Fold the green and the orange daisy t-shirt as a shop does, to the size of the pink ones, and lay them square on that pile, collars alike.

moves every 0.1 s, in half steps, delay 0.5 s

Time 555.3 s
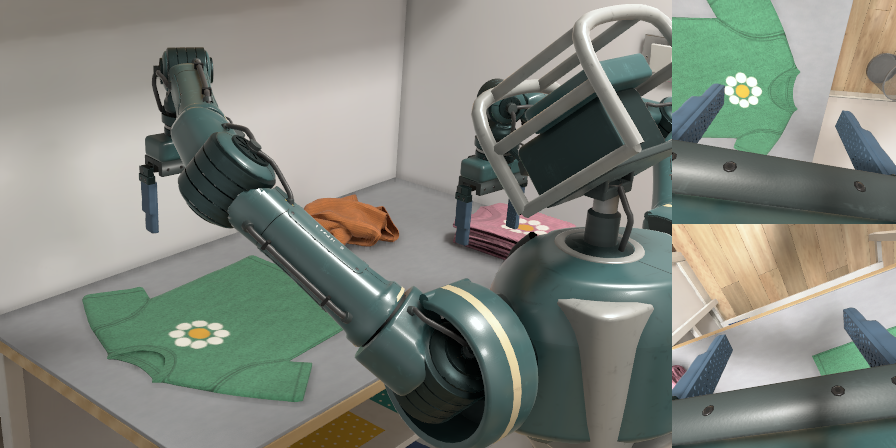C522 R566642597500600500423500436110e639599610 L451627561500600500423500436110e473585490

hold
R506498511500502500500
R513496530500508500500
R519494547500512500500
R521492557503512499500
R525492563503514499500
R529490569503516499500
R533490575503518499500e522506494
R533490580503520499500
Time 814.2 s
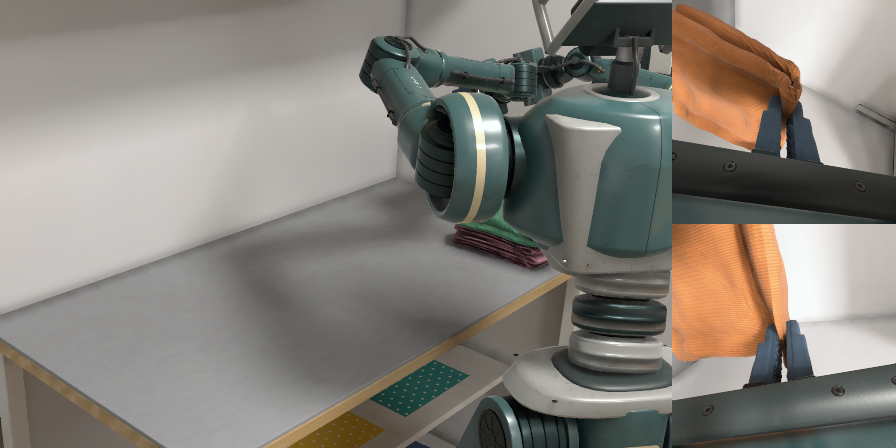C522 R586615740425537554471407524007e676603654 L566616719461535585471408525007e525583633

R510538491 L508538492
R510536491 L510536491
R519530482498500499500 L519532482
R529526473497500497500 L530526471499500497500
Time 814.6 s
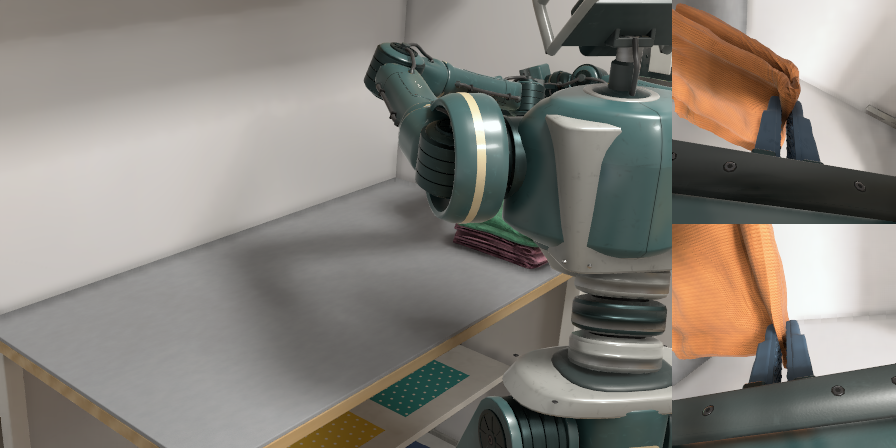C522 R590624737425537554471407524007e682607652 L570624715461535585471408525007e528587634

R535522469e540494483 L534522467497500497500
R535524469497500497500 L533522469497500497500
R529526473497500497500 L529526473497498497500e521506502
R526530476497500497500 L526532474495498496500
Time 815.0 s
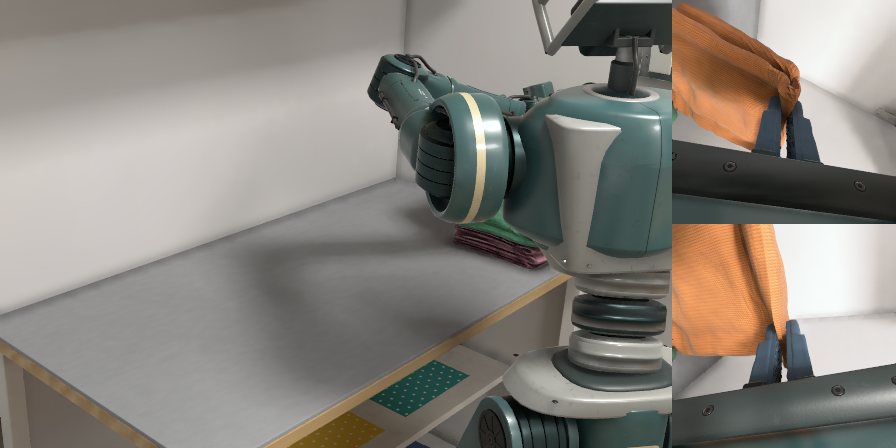C522 R592632735425537554471407524007e685612650 L572633713461535585471408525007e529591635

R526532476497500497500 L526532476495500496500
R526532476495498496500 L526532476497500497500
R526532476495498496500 L526532476497500497500
R527532479498500495500 L526534476495500496500
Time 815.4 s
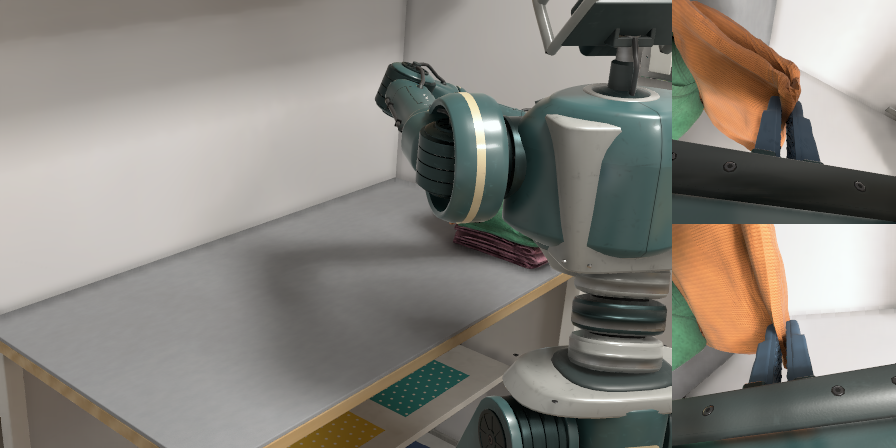C522 R599638729426540553469408526007e693611646 L579638707462537584469409526007e533595636

R526534476498500495500 L526532476495500496500
R526532476497500497500 L526532476497500497500
R526532476495500496500 L525532478497500497500
R525532478495500496500 L523532477497500497500
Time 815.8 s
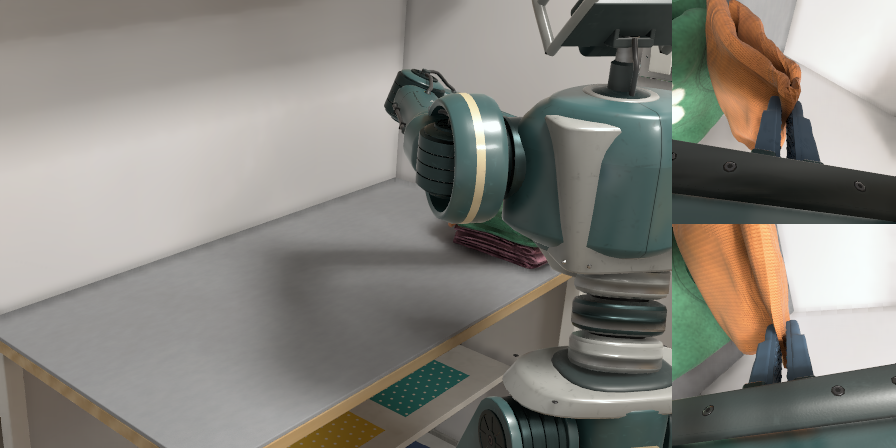C522 R605644723427544552467410529007e698612643 L585645702462541583466410529007e537598637

R524528480497500497500 L523526477496500494500
R522524479497500497500 L523524477496498494500
R522520479496500494500 L522520479495498496500
R522520479496500494500 L522520479495500496500
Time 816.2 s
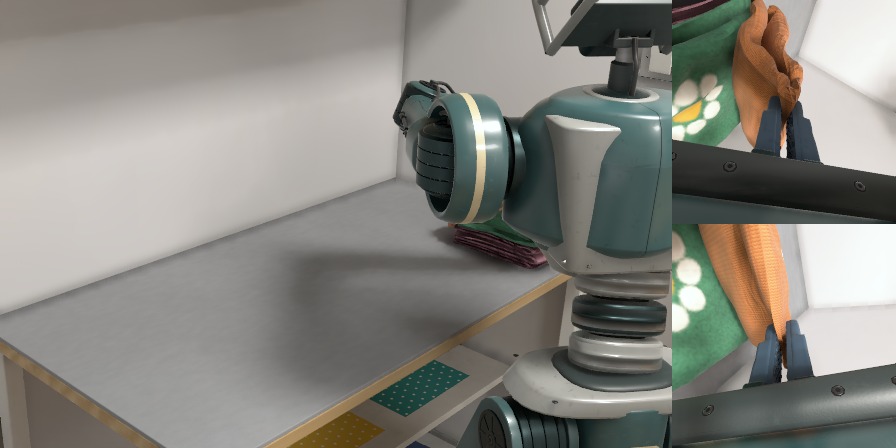C522 R610651718428547551464412531007e703613639 L590652696464545582464412532007e541603637

R523520482495500496500 L521520481495500496500
R521522481495500496500 L522520479498500495500e516508498
R521516481497500497500 L521516481498500495500
R519512482497500497500 L519512482495500496500
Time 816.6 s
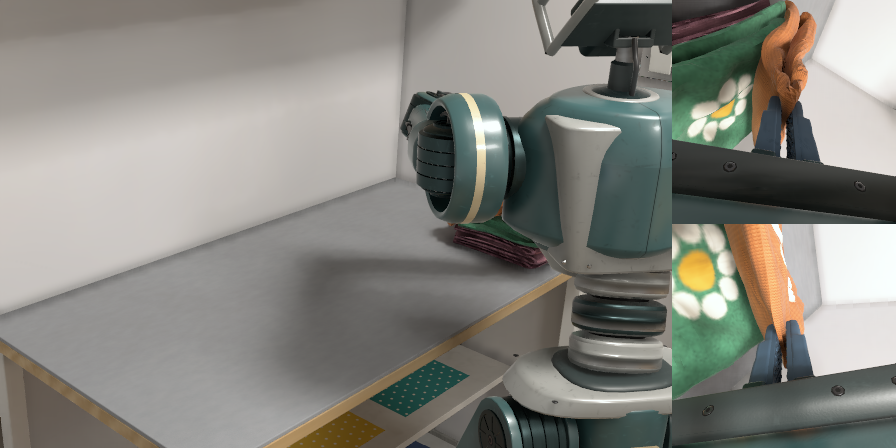C522 R615658713430551550461414533007e707614635 L595658692465548580460415534007e545607636

R518508484497500497500 L516510483
R515508485497498497500 L515510485497500497500
R510506491 L510506491
R503502497499500497500
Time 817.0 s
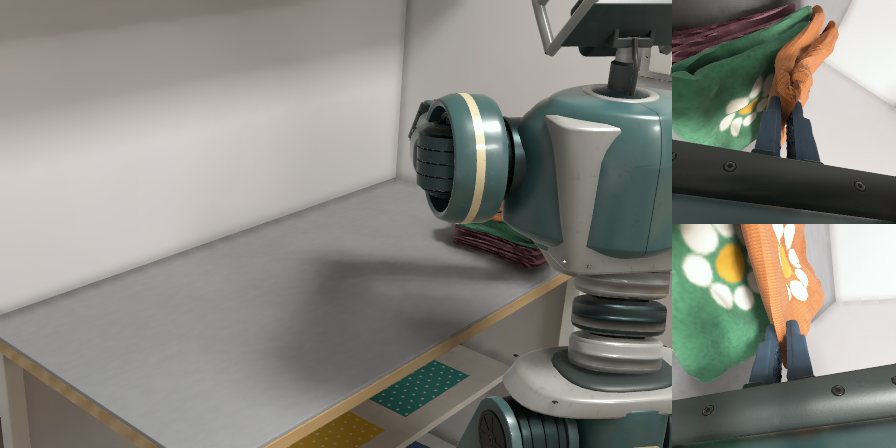C522 R620662709431555548458417536007e710614632 L600663687467552579458417536007e548610636

R500500500
hold
L501500498
hold
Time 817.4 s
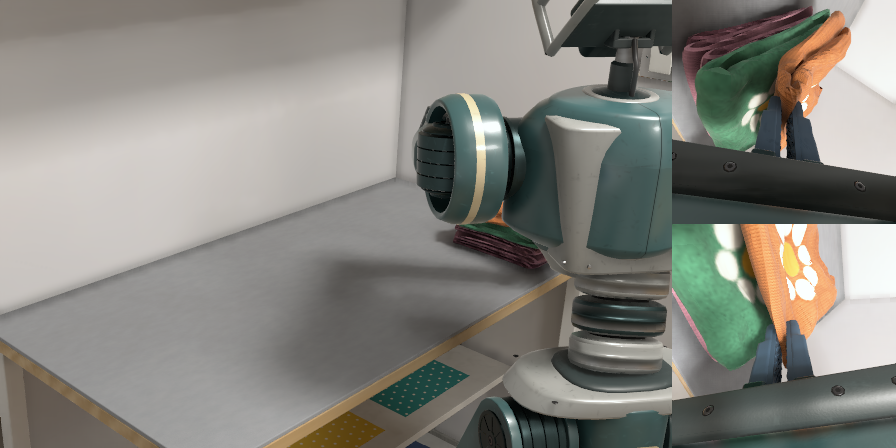C522 R624664706433557547457418538007e713613629 L603665684468554578456419538007e551611636

hold
hold
hold
hold
hold
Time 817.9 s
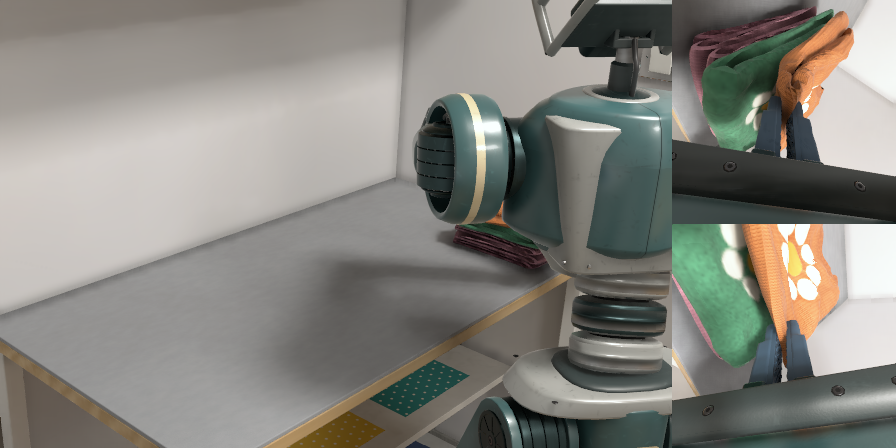C522 R624665705433558546456419538007e713613629 L604665683468555578455419539007e551612635

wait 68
R503506499503500503500 L501504498503500503500
R505510498506500507500 L503510497504500506500
R505512498506500507500 L503512497506500507500
R503510497506500507500 L503510497507500505500
R503512497507500505500 L502510496507500505500
R503512497507500505500 L503512497506500507500
R503506499505500504500
L501502498
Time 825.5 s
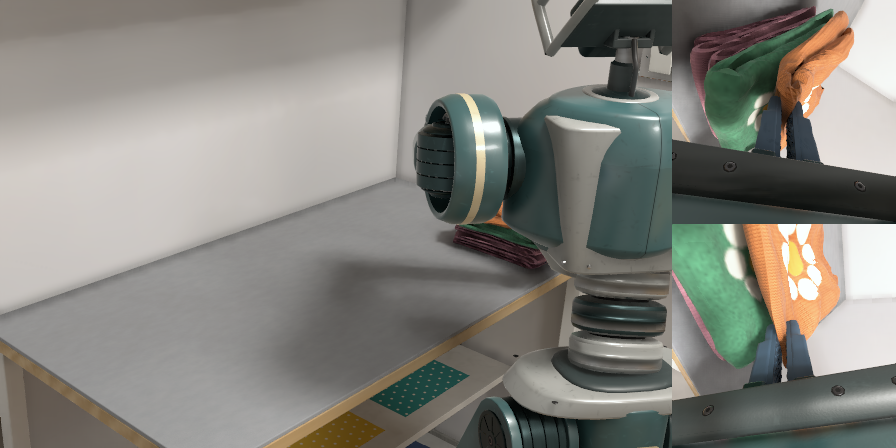C522 R625666705432556547458417537007e714614628 L605666683467553579457418537007e552612635

hold
hold
R500500500500500500509 L500500500500500500509
R499496502 L497496501
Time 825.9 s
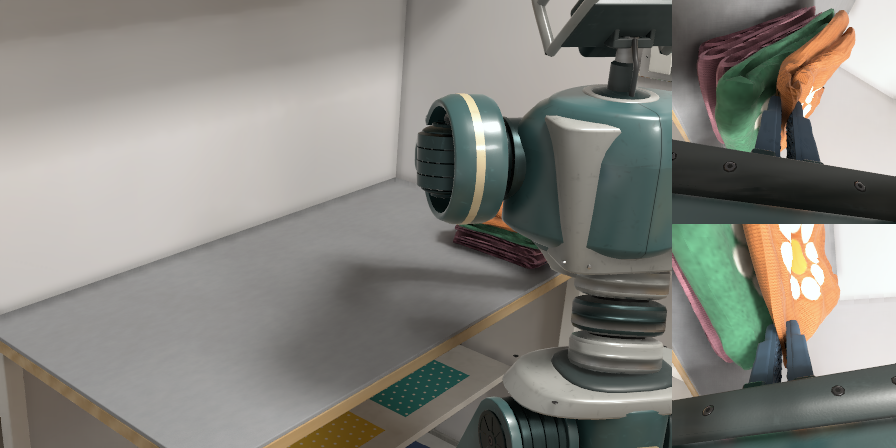C522 R625668704429550549461414533007e715617627 L605669682465547581461414534007e555614634

R497492503500500500515 L497492503500500500511
R497490503 L496490505
R495492502500500500509 L494492504500500500509
R497492503 L495492502
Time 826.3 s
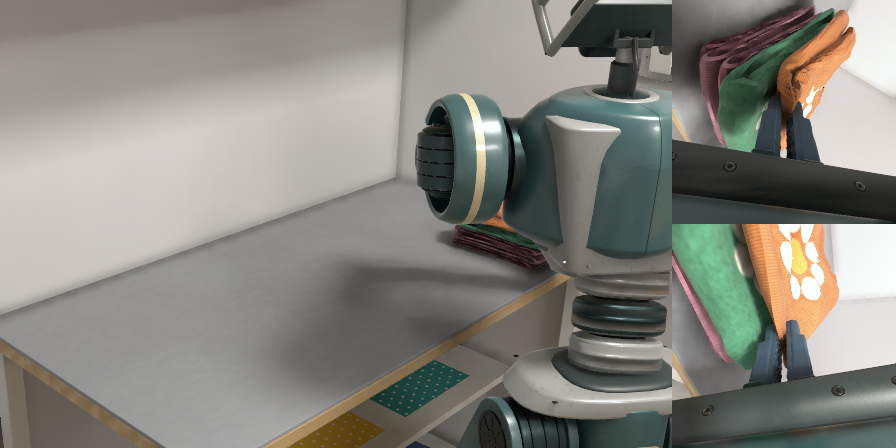C522 R625668704429549550462413532007e715617626 L606669682465547581462414533007e556615634

R497492503 L497492501
R504494495 L506492496
R513496486 L514496488
R521496481 L521496481
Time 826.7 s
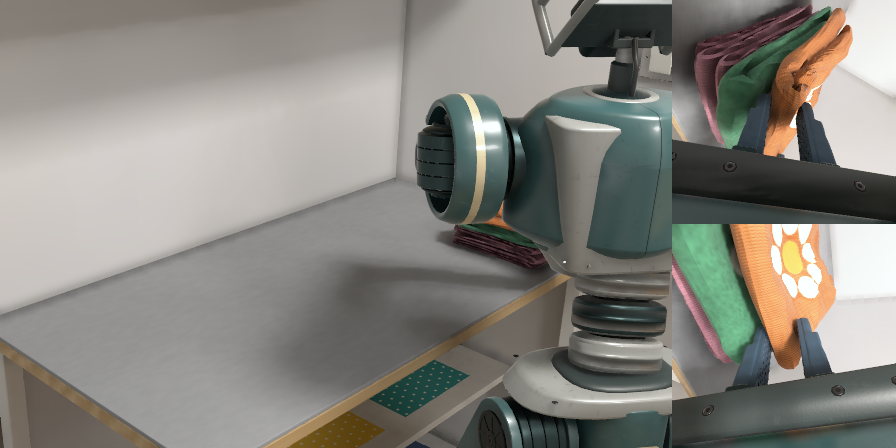C522 R625667705429549550462413532026e715617627 L605668683465547581462414533026e555614635

R525494478 L526496476
R528490475 L528490475
R526488476 L526488476
R515492485 L515492485
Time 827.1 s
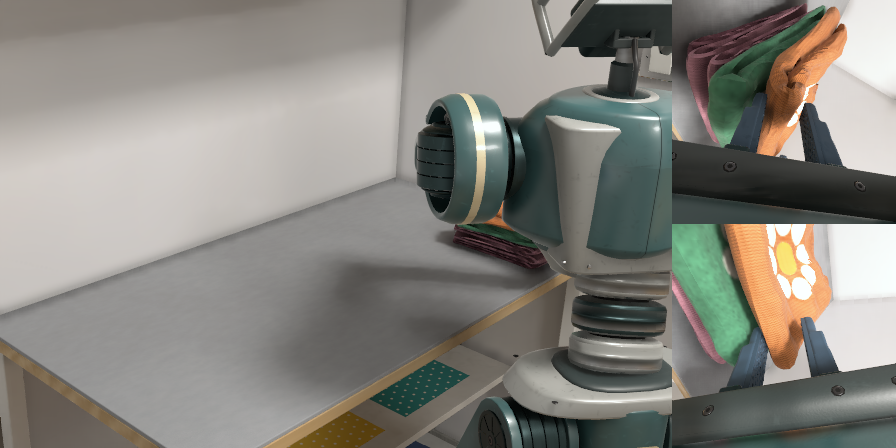C522 R625665705429549550462413532033e715616627 L605666683465547581462414533034e554613635

hold
L500500500
hold
hold
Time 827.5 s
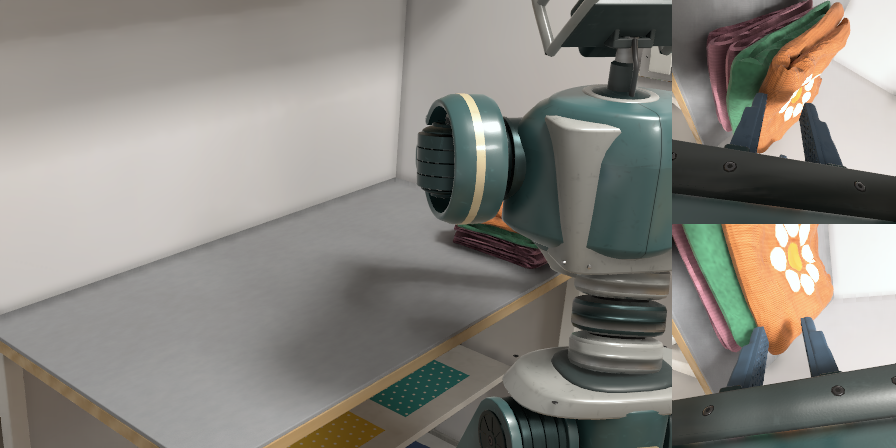C522 R630664700429549550462413532033e719614621 L610665678465547581462414533034e559614634

hold
hold
hold
hold
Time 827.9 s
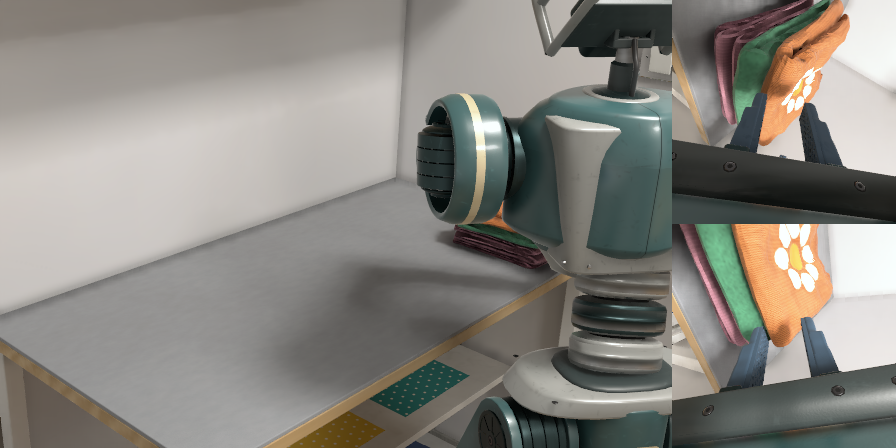C522 R632663698429549550462413532033e721613619 L612664676465547581462414533034e560614634

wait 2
R502478496495500496506e504478502 L498480490497500497506e494482504
R503460493492500492511e507466499 L496460483492500492511
R506450492493500491500 L494452480491498490500
R507454490491500490506 L494454480492498492505
R506452492491500490500 L495454481492500492500
R502456490491500492505 L494456480491500490505
R492468492493496491500 L482468481491496490500e476476505
R485478495497492488505 L473482482491492492506e476466505
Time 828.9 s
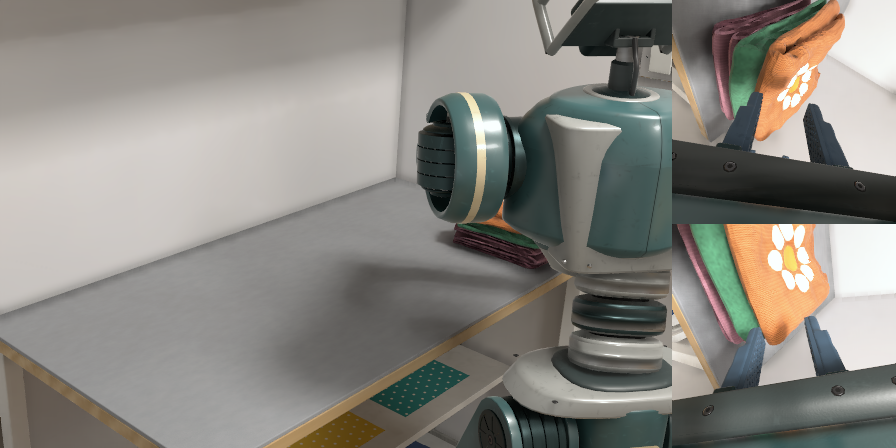C522 R632659697430553549460415534044e721609619 L612659674466550580460416536045e559610634

R480484496496490483500 L465488480491488492500e474466504
R476482494495488481506 L459488478489486491505e465466505
R473480493494486480500 L452486475488486488500
R471480492494486478505 L448486473486484487506
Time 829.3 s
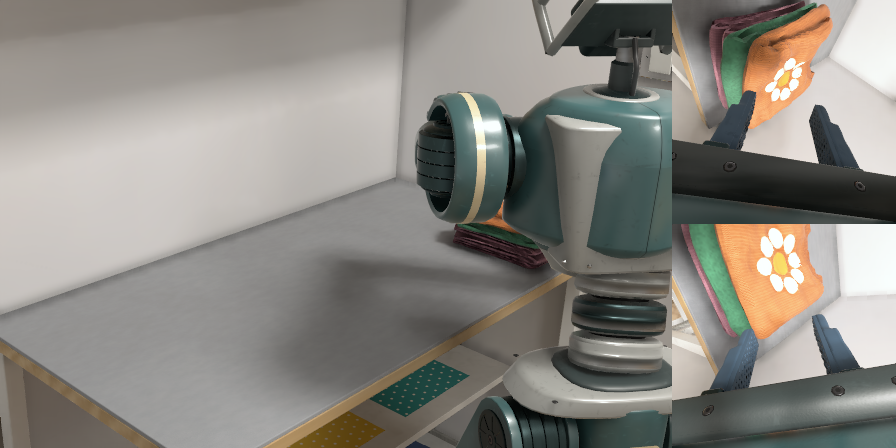C522 R634649695435561545454421540055e723605618 L610650670470557576454421540055e553606636

R469478491495486476500 L445486470484482487500e452432495
R467474490493484475506 L444482467483482484505e448404489
R467472490491484474500 L441478466483482484500e440424483
R466472492492484473505 L441480466483482484506e435444478
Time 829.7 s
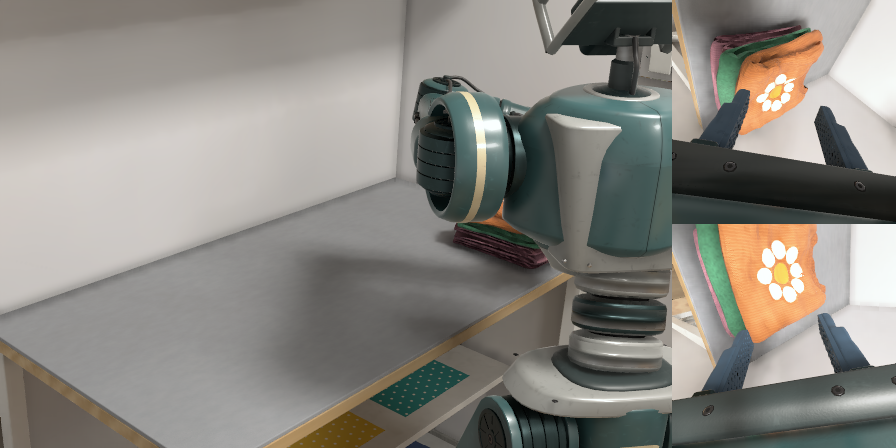C522 R630644694439569538442428539066e719603623 L603646665469565570445428542066e547599637

R466472492494484473500 L440480467483480484500e436442472
R467472490494482473506 L439480465481480483505e428458469
R467472490492482473500 L439478465481480483500e424482469
R467472490492484473505 L441480466483480484506
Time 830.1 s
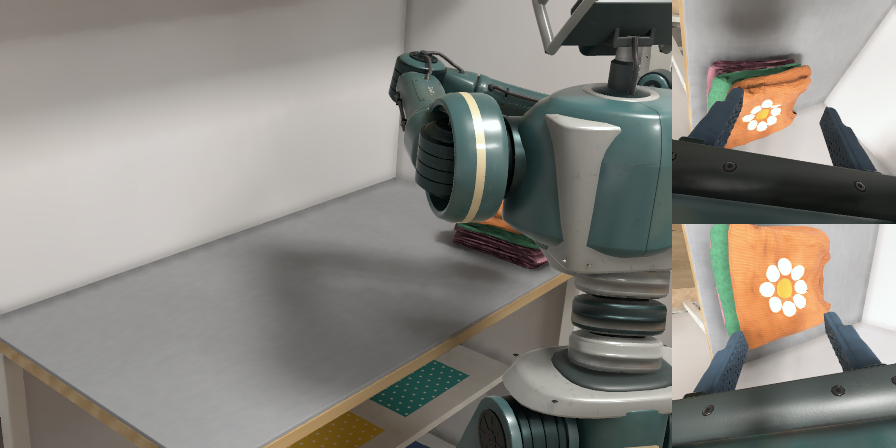C522 R623640692449581529427441535078e712600632 L592642659468575558433439542077e536588636

R469472491494484473500 L443480466482482486500
R471472492494484473505 L446480468482482486505
R473474493493486475500 L448480469484484487500
R473474493494486478506 L451482472486484487505
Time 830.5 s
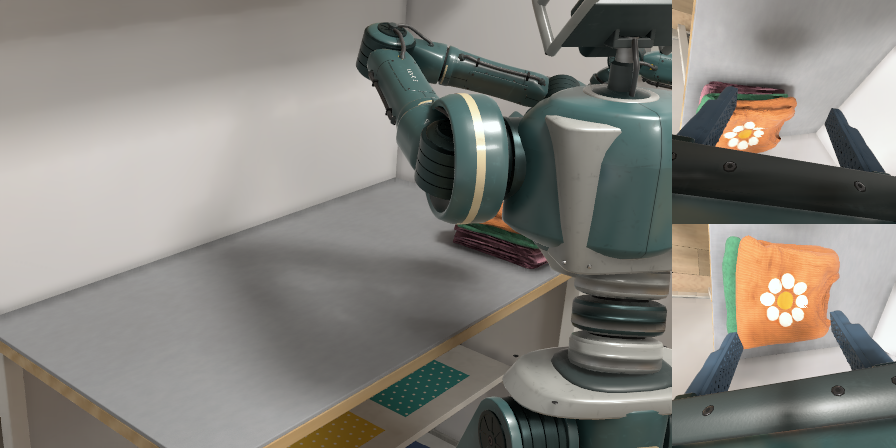C522 R616633690463591519413459527089e700593642 L579638651472585544420454539088e521577630

R475476493495488481500 L455484474488486488500
R478478495495488481505 L460486476488486488506
R482482497495490482500 L466486479489488491500
R484486497496492485500 L470488483490490493500
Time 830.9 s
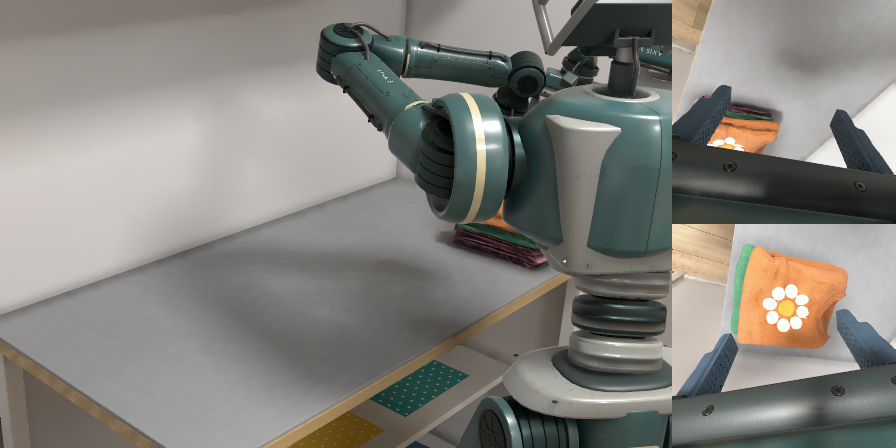C522 R610627688481598510404479518099e686586649 L566634644477593528411469532099e504577623

R492490499 L482492490493494495500
R498496499501498498500
hold
L502502501
